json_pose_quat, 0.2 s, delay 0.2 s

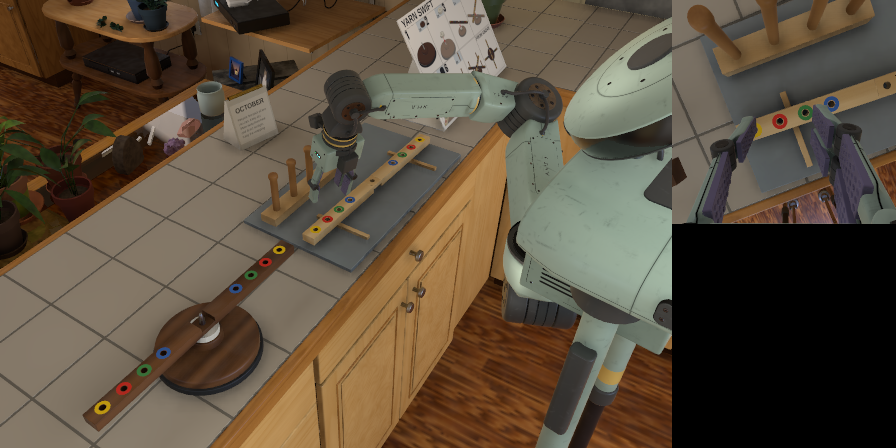R 683 6 114, 28 -7 -96, -25 -97 0, 56. Base. Camera -13 738 869, 52 -56 -64, -75 -66 -3
{"arm": {"position": [0.683, 0.006, 0.114], "rotation": [0.016, 0.981, -0.124, 0.146], "gripper": 0.056}, "base": [0.000, 0.000, 0.000]}

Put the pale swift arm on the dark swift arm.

{"arm": {"position": [0.689, -0.053, 0.110], "rotation": [0.051, 0.929, -0.336, 0.147]}}
